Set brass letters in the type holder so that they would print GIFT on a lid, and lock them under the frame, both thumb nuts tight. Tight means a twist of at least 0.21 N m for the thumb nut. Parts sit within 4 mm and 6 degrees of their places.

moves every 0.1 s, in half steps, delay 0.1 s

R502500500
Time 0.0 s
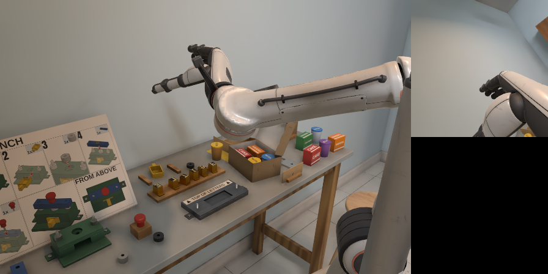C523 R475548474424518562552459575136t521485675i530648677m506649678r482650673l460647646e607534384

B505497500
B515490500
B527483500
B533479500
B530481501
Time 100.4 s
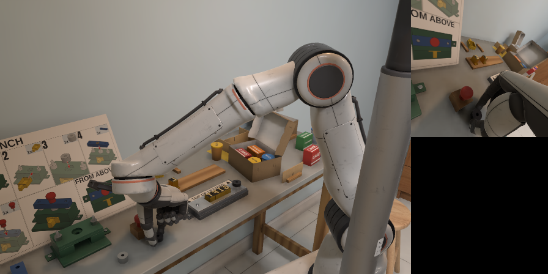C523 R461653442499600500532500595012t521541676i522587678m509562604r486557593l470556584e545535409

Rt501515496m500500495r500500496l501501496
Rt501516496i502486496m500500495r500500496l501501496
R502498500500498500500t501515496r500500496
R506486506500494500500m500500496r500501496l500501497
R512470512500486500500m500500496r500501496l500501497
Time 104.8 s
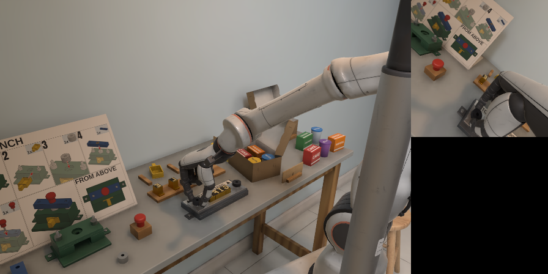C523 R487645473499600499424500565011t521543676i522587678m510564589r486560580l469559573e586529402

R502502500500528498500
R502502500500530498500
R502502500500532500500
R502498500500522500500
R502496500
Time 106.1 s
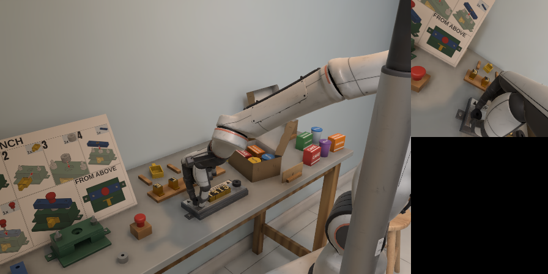C523 R487645473500600499446500584013t521542676i522588678m510564589r486560580l469559573e587529403

R508498498t500498500i499501500
R532498494t500495500i499505499m500500502r500499501l500499501
R548498498t500497500i500506499m500497505r500500505l500499502
R522500526m500496507r500498505l501497508
R478500550m500497507r500498510l500499506
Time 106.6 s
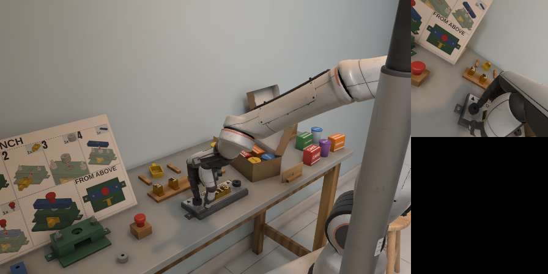C523 R492645473499600500446499584021t521538676i521597678m510563592r486559581l469558574e592530400

R456500530i500499500m499501509l500499503
R456498494r500499506l501500502
R458496474i500498500m499502505r500500503l501500502
R460498468t508507500m500501503r500500503
R488498454t509511500l500500502
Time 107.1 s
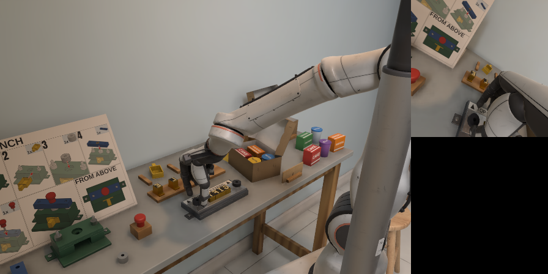C523 R484645476500600500446500584028t515529677i521596678m509561603r486557592l470556581e583529405

R526498444t506510499m500500502l500500502
R546498470t500502500l500500502
R546498506t498498500l501499502
R548502526
R546502532i499491499
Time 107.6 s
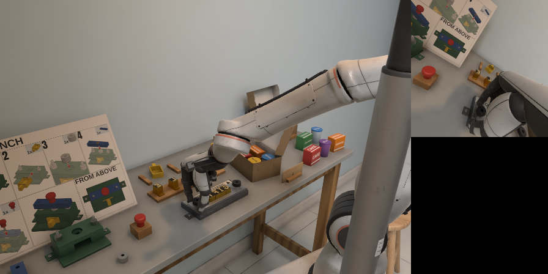C523 R488644469499600501445498584021t523540677i522603679m509562605r486557594l469556584e591530402

R514502546i500487498
R476500556t499500500i500490498
R456500532500500498500i500498499
R458498492i500501500
R456496474i500502501
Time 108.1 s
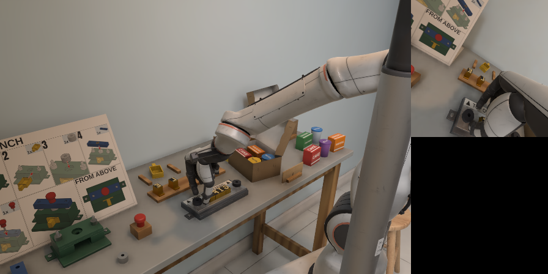C523 R488645479500600499446501584019t519536677i521592677m509561605r486557594l470555585e584529404

R460498468t508506500i500502501
R488498454t509510499
R526498444t506510499
R546498470t500502500
R546498508t498499500
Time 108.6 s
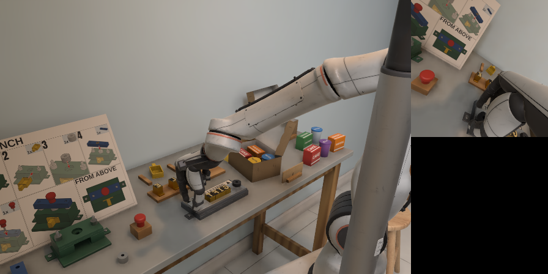C523 R484645468500600501446500584018t523539677i522595678m509562605r486557594l470555585e587529404

R548502526
R546504532t499498500i499491498
R514502546i499487498
R476498556i500489498
R458500532i500498500
